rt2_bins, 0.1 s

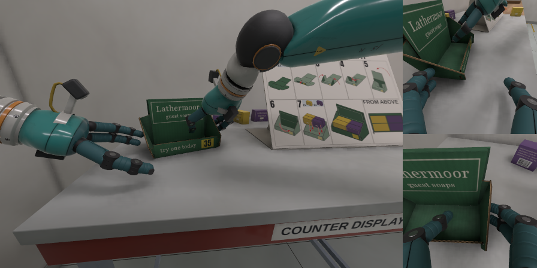R 562 46 50, 60 40 -70, 55 -83 0, 58, tips 0 -38 146, 12 37 147, -12 37 147. L 425 166 38, 54 -70 -47, -81 -59 -6, 120, tips 0 69 145, 12 -68 147, -12 -68 146. Base. Head 7 19. Camera 195 11 155, 94 11 -32, 12 -99 0

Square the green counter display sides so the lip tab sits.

0 128 128 128 128 128 128 138 128 128 128 128 128 128 128 128 128 129 127 128 128 128 128 12 128 128 128 128 128 128 128 128 128 128 128 128 128 128
